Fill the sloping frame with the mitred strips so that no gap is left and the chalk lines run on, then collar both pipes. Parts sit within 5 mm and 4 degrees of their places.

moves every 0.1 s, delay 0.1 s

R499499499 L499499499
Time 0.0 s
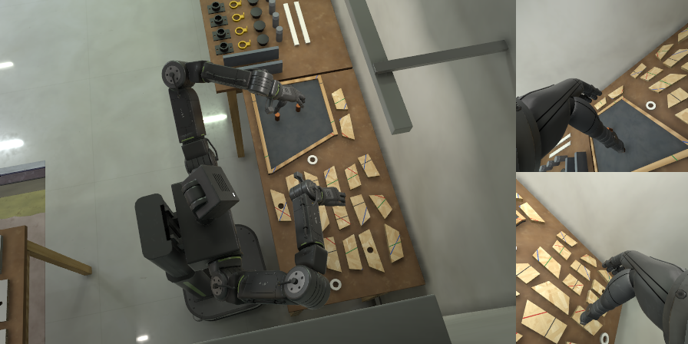C568 R549843363500600500597500526081t513490603i518589604m503590605r489590602l476588586e523780282 L519826443500600500403500474081t513510603i518411604m503410605r489410602l476412586e425797460

R499498499 L499498499
R499495499e500496500 L499494499e501495500
R499490498e501490500 L499489498e501489500
R499483498e501484500 L499483498e501483500
R499478498e501479500 L499478498e501478500
R499473499e500476500 L499473499e501474499
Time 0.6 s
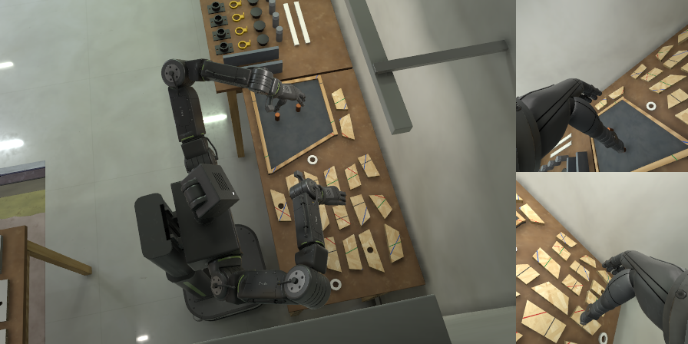C568 R549840363500600500597500526081t513490603i518589604m503590605r489590602l476588586e523777282 L519823443500600499403500474081t513510603i518411604m503410605r489410602l476412586e425794459

R499469499e499474500 L499468499e501471498
R499470499e499474500 L499470499e501472499
R499471498e500474500 L499471498e501473499
R500473498e501475500 L499473498e501473500
R500473499e501474500 L499473498e501473500
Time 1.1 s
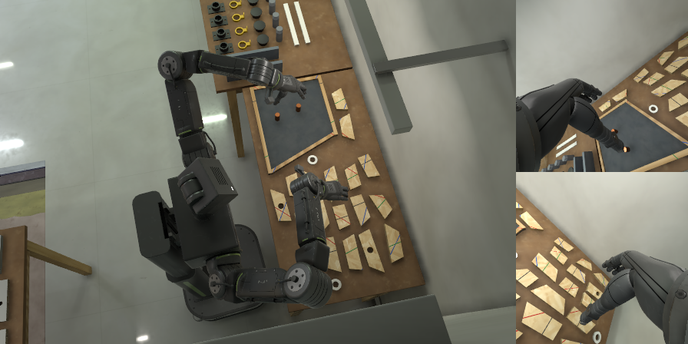C568 R548828363500600500597500526081t513490603i518589604m503590605r489590602l476588586e522766282 L519810443500600499403500474081t513510603i518411604m503410605r489410602l476412586e425783459

R500473499e501474501 L499473499e500473500
R499473499e500474500 L499473499e500473500
R499474498e500475500 L499474499e501474500
R499475498e500475500 L499475498e501475500
R499476498e501476500 L499475498e501475500
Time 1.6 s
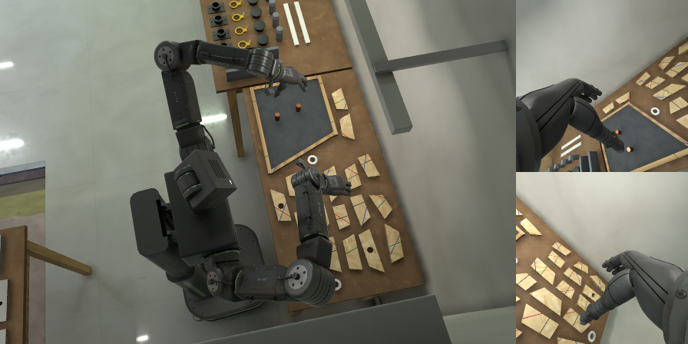C568 R549816363500600500597500526081t513490603i518589604m503590605r489590602l476588586e522754282 L519799443500600499403500474081t513510603i518411604m503410605r489410602l476412586e425771459

R499474499e501475500 L499474498e501474500
R499473499e501475500 L499473498e501473500
R499474499e500474501 L499474498e501474500
R499474498e500475500 L499474499e501474500
R499476498e501475500 L499475499e501475500
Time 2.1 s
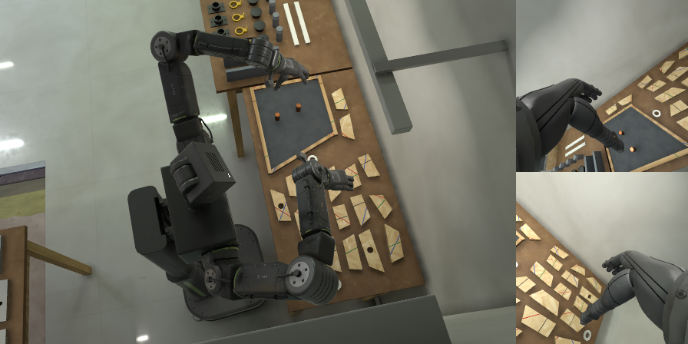C568 R549805363500600500597500526081t513490603i518589604m503590605r489590602l476588586e522743282 L519788443500600499403500474081t513510603i518411604m503410605r489410602l476412586e425760459

R499474498e501475500 L499473499e500474500
R499474499e501475501 L499474498e501474500
R499473499e500475500 L499473498e501473500
R499474499e500475501 L499474498e501474500
R499474498e500475500 L499474498e500474500
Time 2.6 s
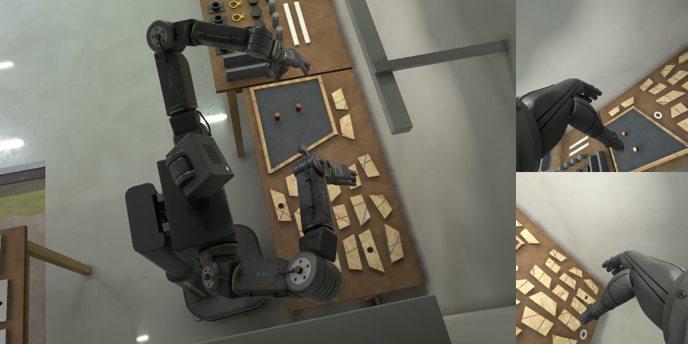C568 R549794363500600500597500526081t513490603i518589604m503590605r489590602l476588586e522732282 L519777443500600499403500474081t513510603i518411604m503410605r489410602l476412586e425749459

R499475498e501475500 L499475498e500474500
R499476498e501475500 L499475498e500474500
R499479498e502476501 L499478499e500476501
R499483498e502479502 L499482499e500480502
R499488499e502486501 L499488499e501487502
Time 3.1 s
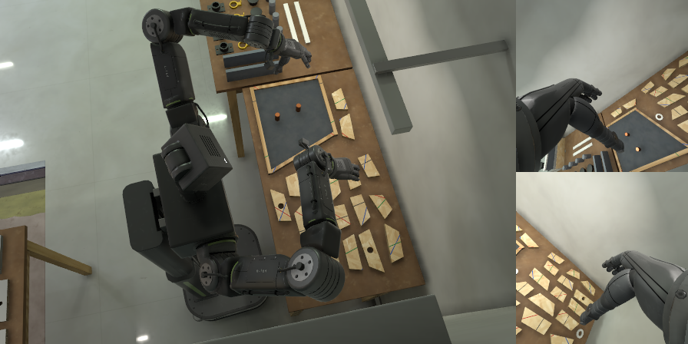C568 R549784363500600500597500526081t513490603i518589604m503590605r489590602l476588586e522721282 L519766443500600499403500474081t513510603i518411604m503410605r489410602l476412586e425738459

R499494499e501493501 Le501493501
hold
hold
hold
R498499499
R497501501500498500500 L498499498
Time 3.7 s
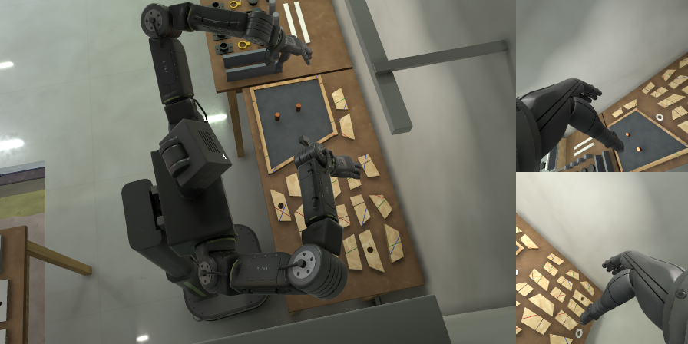C568 R549781363500600500597500526081t513490603i518589604m503590605r489590602l476588586e523717283 L519763443500600499403500474081t513510603i518411604m503410605r489410602l476412586e425735460

R494504504500496501500
R491508508501493502500e510511502
R488512512501490503500e515516503
R485515516502487504500e519521504
R481517519502484505500e521525506
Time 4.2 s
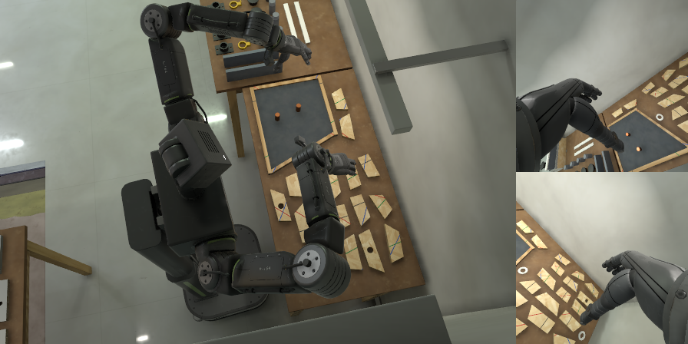C568 R545785367497600500593503536081t513490603i518589604m503590605r489590602l476588586e527722284 L519763443500600499403500474081t513510603i518411604m503410605r489410602l476412586e425735460

R476518522503481505500e523530507
R471519525505479506500e525535508
R468518527507477506500e526541508
R465516528510476507500e526548508
R463513528512475507500e525554507 L499499498
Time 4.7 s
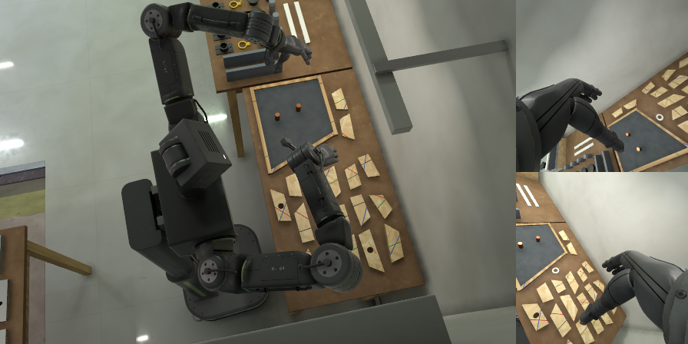C568 R532793379487599505577507564081t513490603i518589604m503590605r489590602l476588586e537737288 L519763443500600499403500474081t513510603i518411604m503410605r489410602l476412586e425735460

R462508528515475507500e523560506
R462503527518476507500e520566505
R465498525521478507500e515571505
R469492522525480506500e510577503
R476487518527484505500e503582501
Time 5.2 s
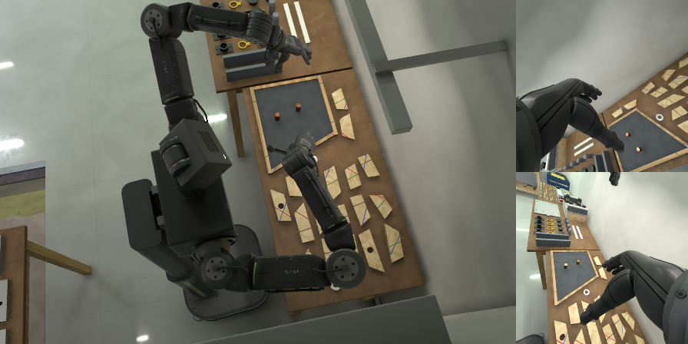C568 R517794391473593523549493587081t513490603i518589604m503590605r489590602l476588586e545765291 L519763443500600499403500474081t513510603i518411604m503410605r489410602l476412586e425735460

R485483512529488504500e495586498
R495483507529493504500e487587496
R505487502529498503500e477588496
R513496497526503503500e468588494
R519508493522508503500e458586494
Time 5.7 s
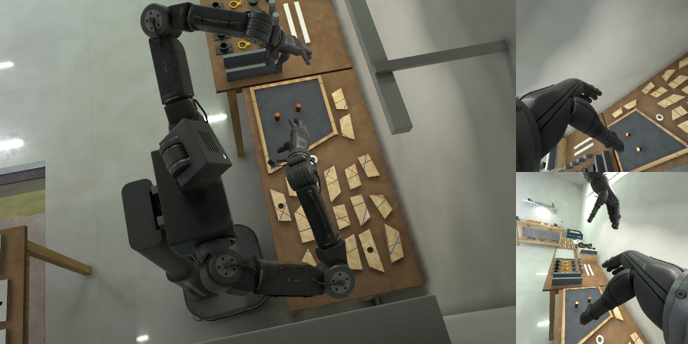C568 R515788396465575556542459581081t513490603i518589604m503590605r489590602l476588586e539801289 L519763443500600499403500474081t513510603i518411604m503410605r489410602l476412586e425735460

R523522489516511503500e448582494
R524534486511515504500e438577495
R524545482507517505500e430570494
R522554477503520506500e422562492
R520562471499521506500e416553491
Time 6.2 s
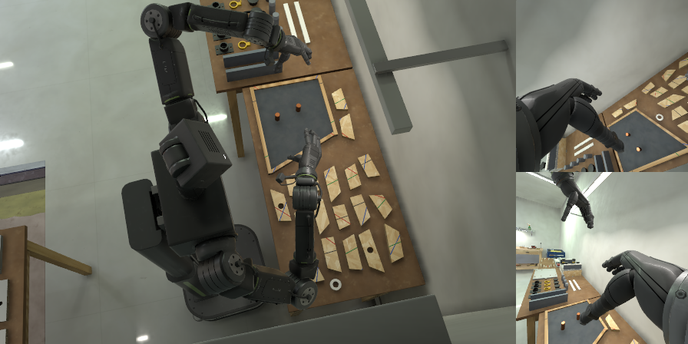C568 R525799392473562573558450564081t513490603i518589604m503590605r489590602l476588586e520828287 L519763443500600499403500474081t513510603i518411604m503410605r489410602l476412586e425735460

R517570464494522506500e412543490
R512576458490522507500e409532490
R505581451486521507500e408521489
R496583446483520508500e408510489
R487584440479519509500e410501489
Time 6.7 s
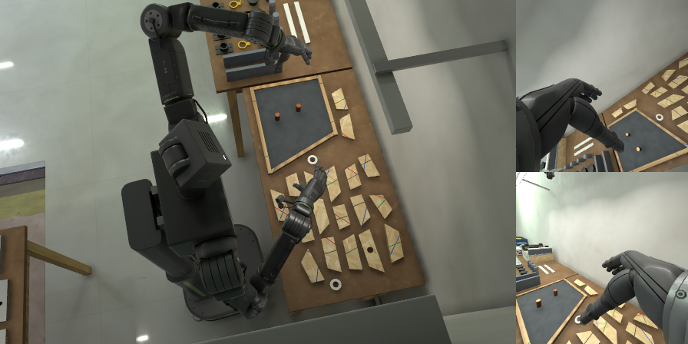C568 R532831375490569572580463547081t513490603i518589604m503590605r489590602l476588586e482846281 L519763443500600499403500474081t513510603i518411604m503410605r489410602l476412586e425735460

R477582436477517509500e414492490
R469578433475514510500e418485490
R461572431474512510500e424478491
R455565431473509511500e430473493
R450557431474507511500e436469494
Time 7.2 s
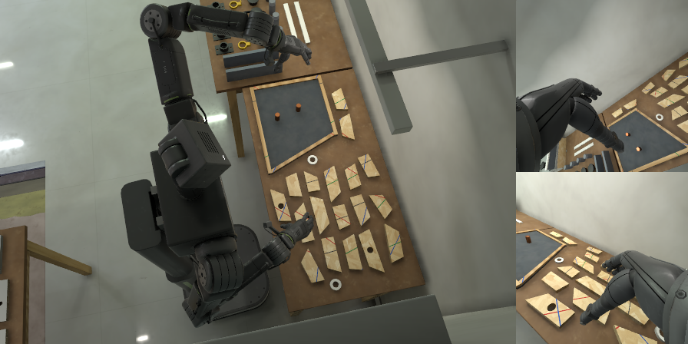C568 R521865347493588547593489536081t513490603i518589604m503590605r489590602l476588586e445843275 L519763443500600499403500474081t513510603i518411604m503410605r489410602l476412586e426735460

R448549433475505511500e444467495
R447541436476503511500e450466495
R448532440477502511500e458467497
R451524446479501510500e464468498
R456518452482500509500e470471498
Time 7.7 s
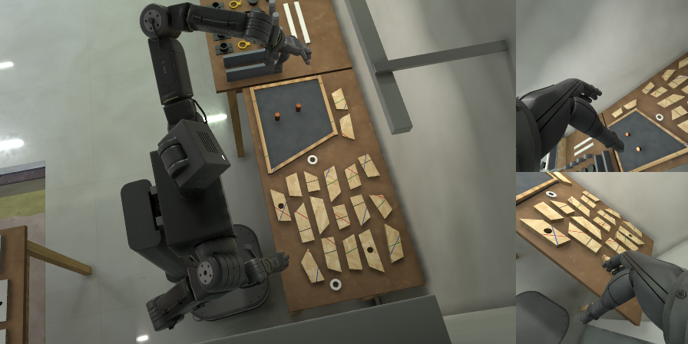C568 R499885318480597514595515529081t513490603i518589604m503590605r489590602l476588586e421829272 L518763443500600499403500474081t513510603i518411604m503410605r489410602l476412586e426735460

R462513459485499508500e476474499
R468509466487499508500e481479500
R475506473490499506500e486483500
R482503481493499504500
R490502489
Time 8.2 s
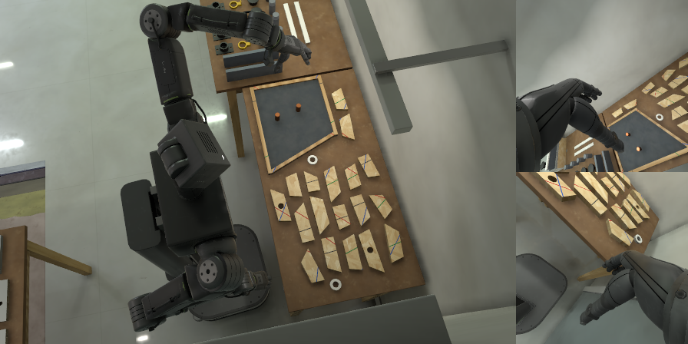C568 R484889301470595494592530525081t513490603i518589604m503590605r489590602l476588586e411818271 L518763443500600499403500474081t513510603i518411604m503410605r489410602l476412586e426735460

R495501495498500501500
R499500498
hold
hold
hold
hold
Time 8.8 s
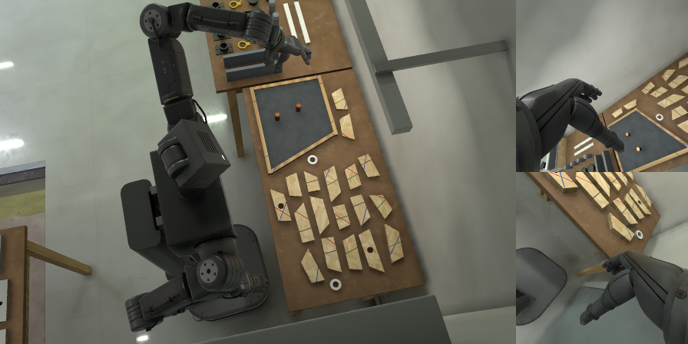C568 R482890299469595491591532524081t513490603i518589604m503590605r489590602l476588586e409816271 L518763443500600499403500474081t513510603i518411604m503410605r489410602l476412586e426735460

Lr500504501
Li501500500m501500500r500524499l501513505
Li502500500r501551481l504539502
Lm502500500r502550460l506553481
Lr503529456l504540462
Lr502508471l503517464
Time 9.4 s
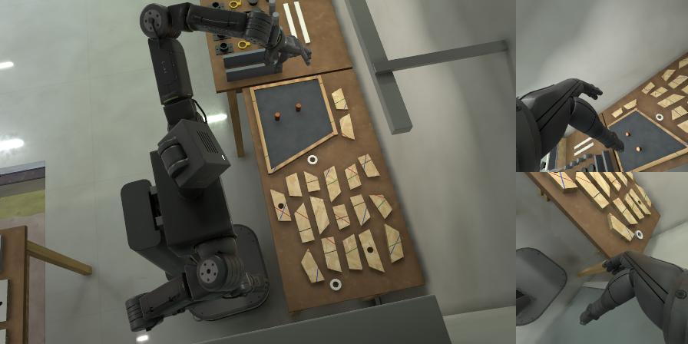C568 R482890299469595492591532524081t513490603i518589604m503590605r489590602l476588586e409816271 L518763443500600499403500474081t513510603i520411604m505410605r491464575l481460580e426735460

Ll501502482
Lr500500497l500500494
Ll500499498 B500501498
Ll500499498 B501507490
B502516477
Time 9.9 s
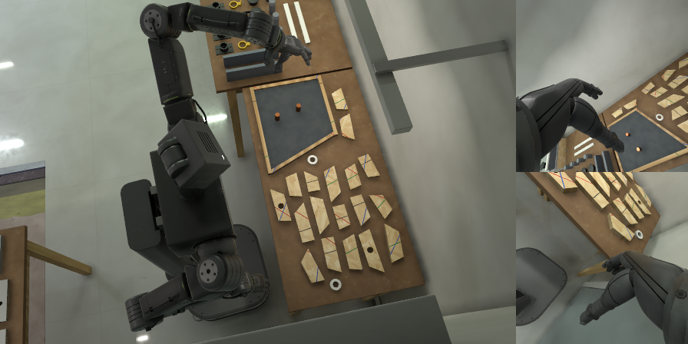C568 R481890299469595492592532523081t513490603i518589604m503590605r489590602l476588586e408816272 L519763442500600500403500475081t513511603i520411604m505410605r492466556l482467551e427735461

R500500501 B503525463
B505533450
B507541440
B508546432
B508549426
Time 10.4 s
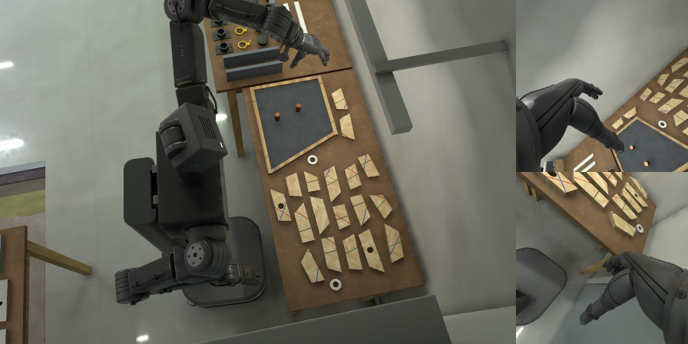C568 R473890309468595497594532509081t513490603i518589604m503590605r489590602l476588586e399816290 L533763444500600500400500491081t513511603i520411604m505410605r492466556l482467551e442735474

B509551423
B509552422
B509550425
B508546430
B507541439
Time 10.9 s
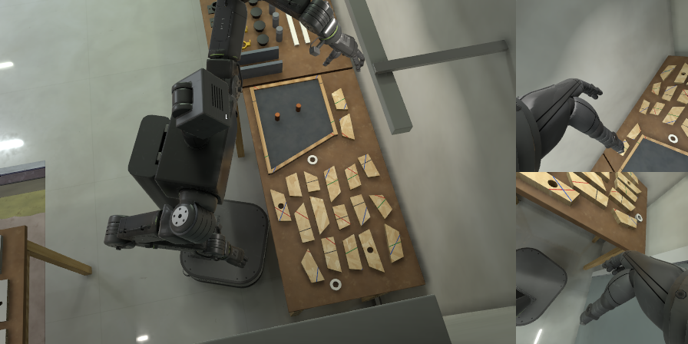C568 R463890327468595506593532482081t513490603i518589604m503590605r489590602l476588586e386816329 L558763441500600499402500518081t513511603i520411604m505410605r492466556l482467551e478735494

B506535448
B504527460
B502518473
B501508487
hold
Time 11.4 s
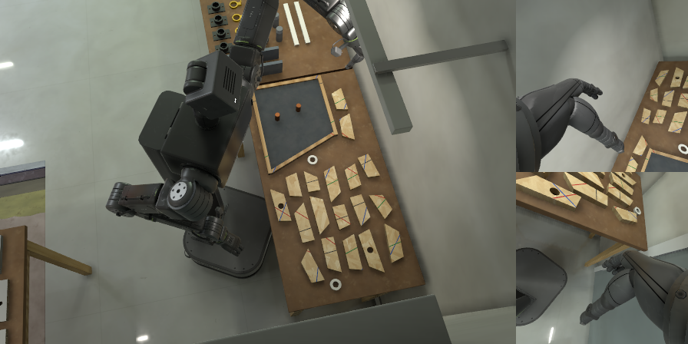C568 R461890338469595510589532468081t513490603i518589604m503590605r489590602l476588586e384816355 L572763436499600500406500533081t513511603i520411604m505410605r492466556l482467551e504734502

hold
hold
hold
hold
hold
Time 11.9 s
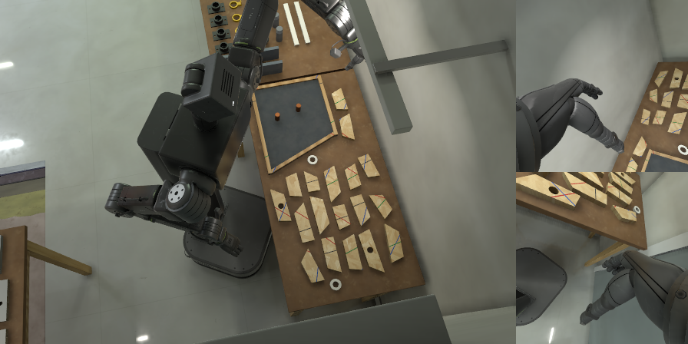C568 R460890338470595511589532468081t513490603i518589604m503590605r489590602l476588586e384816355 L571763435500600500406500533081t513511603i520411604m505410605r492466556l482467551e505735502

L501503502499498501500
L503508506496493502500
L507516513493487504500
L512526520490482505500e500524512
L515537524487477508500e500531514
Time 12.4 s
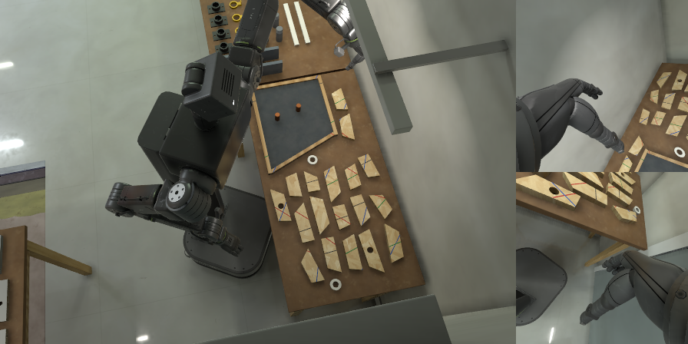C568 R460890338470595511589532468081t513490603i518589604m503590605r489590602l476588586e384816356 L573767439497600494403499524081t513511603i520411604m505410605r492466556l482467551e505738504

L516549524484473510500e502538514
L515560518482470512500e506546513
L514570508481469514500e511553510
L511578495482469515500e518557504
L509587483486474515500
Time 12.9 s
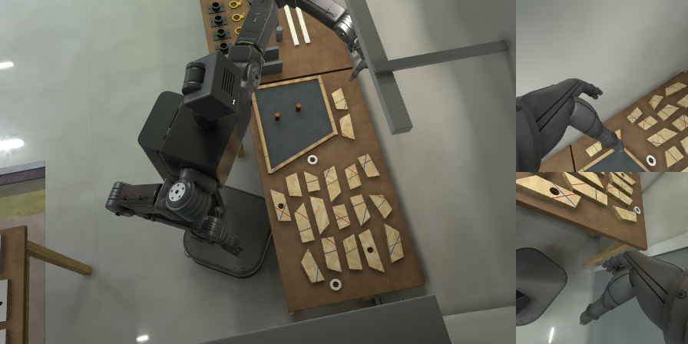C568 R460890338470595511589532468081t513490603i518589604m503590605r489590602l476588586e384816356 L580791446489593465403483485081t513511603i520411604m505410605r492466556l482467551e506755509

L507603478496484513500e529564490
L505616476508496507500e531564482
L500619472517507500500e531560476
L493611465521514494500e530554471
L485597459521520490500e527549468
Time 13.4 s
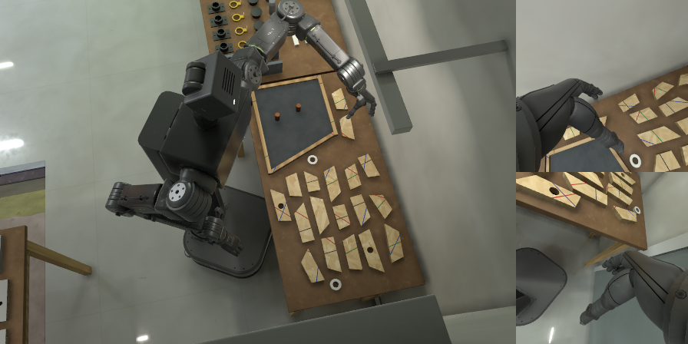C568 R460890338470595511589532468081t513490603i518589604m503590605r489590602l476588586e384816356 L582837437482592466409472471081t513511603i520411604m505410605r492466556l482467551e518782505

L479581454519523488500e524543466
L475566453516524487500e521536467
R499500499 L475552455512523487500e517530469
L476539461509521489500e513523474
L480528468506518491500e510517479
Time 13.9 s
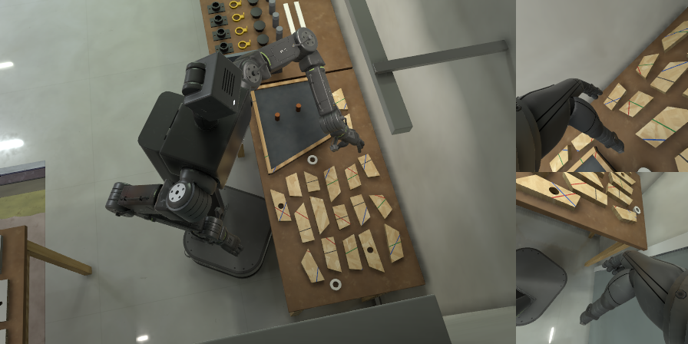C568 R460890338470595511589532468081t513490603i518589604m503590605r489590602l476588586e384816356 L574869419493600494400493498081t513511603i520411604m505410605r492466556l482467551e529800491

L485518477504513493500e507511485
L491509487
L495503494501503498500
hold
hold
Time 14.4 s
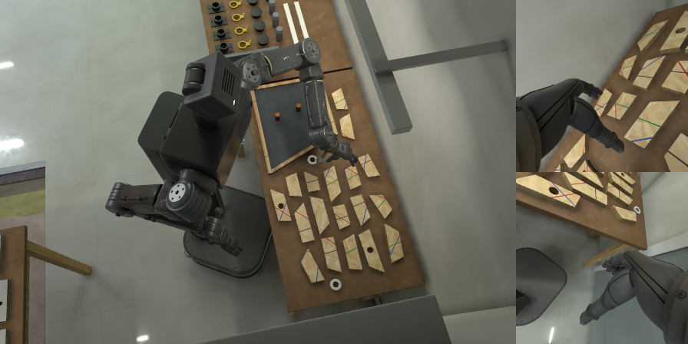C568 R460890338470595511589532468081t513490603i518589604m503590605r489590602l476588586e384816355 L570876411500600500401500513081t513511603i520411604m505410605r492466556l482467551e532805484

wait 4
L499499499
hold
hold
L506508498500496500500t500495501i500508501m500505500
L513519497500492500500t500490501m500510500
L523533495500487500500t500492501i500507501m500505500
L530543493500483500500t500495500i500503500m500505500
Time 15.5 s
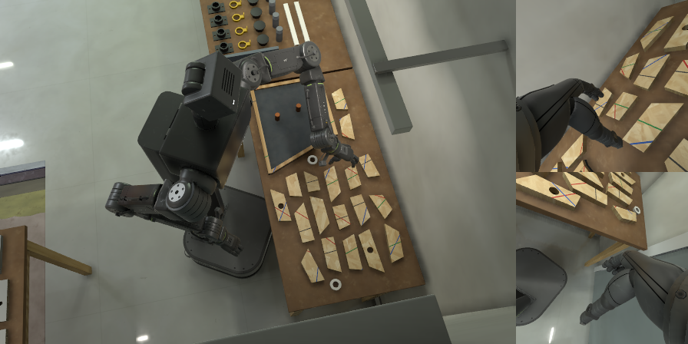C568 R460890338470595511589532468081t513490603i518589604m503590605r489590602l476588586e384816355 L573880411500600500400500507073t513504604i520418605m505417605r492466556l482467551e532807482

L533549492500482500500t500495501i500503500r500500499l500500499
L530548492500483500500t500486501i500508501m500508500r500500498l500500498e504527458
L522538494500487499500t500497500i500501500m500501500r500500499l501500500e502519466
L512526497500492499500t500503499i500498500r500500501
L505513499t500508499m500498500r500500501l500500501
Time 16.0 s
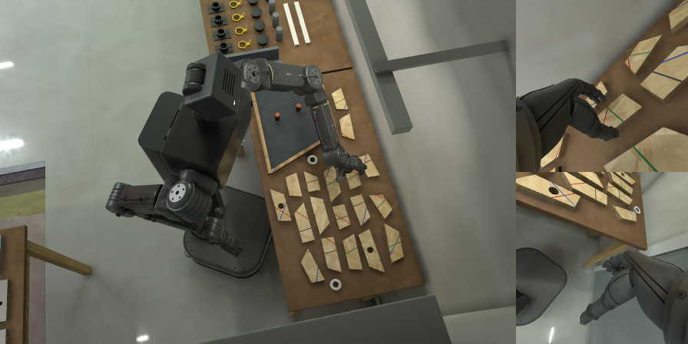C568 R461890338469595511589532468081t513490603i518589604m503590605r489590602l476588586e384816356 L585899408499600500401499484058t513494605i520424606m505422605r492466555l482467550e534818467

hold
hold
hold
hold
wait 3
L500506501
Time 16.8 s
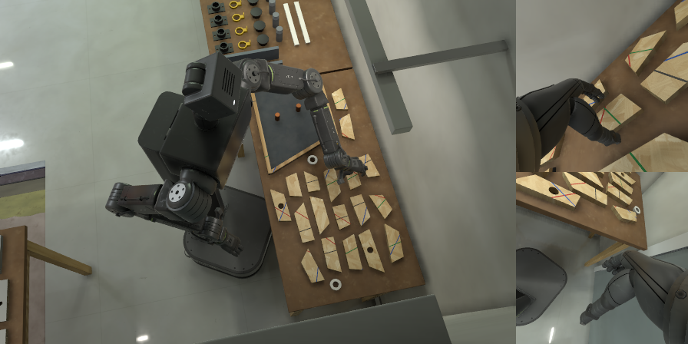C568 R460890338470595511589532468081t513490603i518589604m503590605r489590602l476588586e384816355 L586901408500600500402500482067t513501604i520421606m505421605r492466555l482467550e534820464

L501512502
L501517503500499500500
L501516503
L500511502
hold
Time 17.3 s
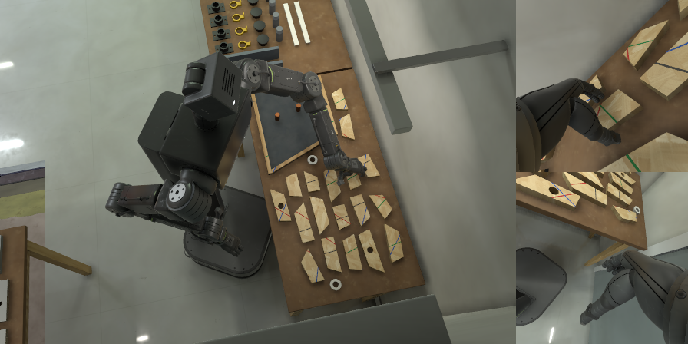C568 R460890338470595511589532468081t513490603i518589604m503590605r489590602l476588586e384816355 L587907409499600500402499481067t513501604i520421606m505421605r492466555l482467550e533822461

L499501501
hold
hold
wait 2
L500502500
L500504500
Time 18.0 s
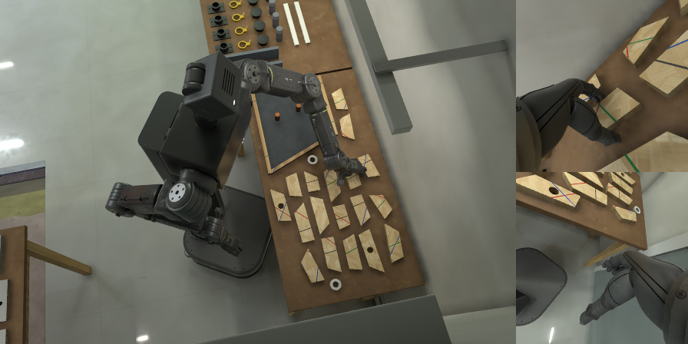C568 R460890338470595511589532468081t513490603i518589604m503590605r489590602l476588586e384816355 L587908409500600500402500481067t513501604i520421606m505421605r492466555l482467550e533823461

L499506500
L499506499
L499507499
L499506499
L499499500
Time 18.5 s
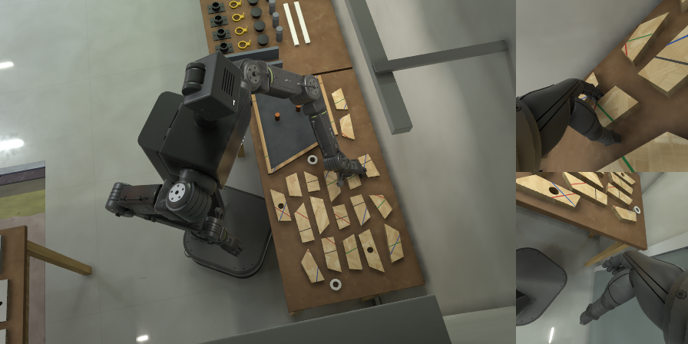C568 R460890338470595511589532468081t513490603i518589604m503590605r489590602l476588586e384816355 L587910409500600500402500481067t513501604i520421606m505421605r492466555l482467550e532824460

hold
hold
hold
hold
Lm500499501
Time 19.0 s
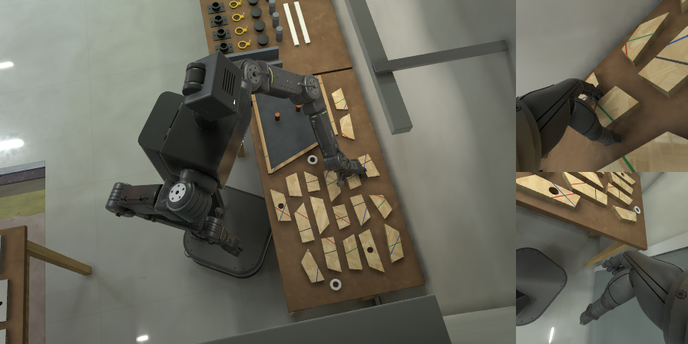C568 R460890338469595511589532468081t513490603i518589604m503590605r489590602l476588586e384816355 L587910409500600500402500481067t513501604i520420606m505421605r492466555l482467550e532824460

L499499499t500495500i500504500m500505500
L499498499m500505500
L499497500t500495500
Lt500495500i500504500m500505500
L499497500t500495500m500505500
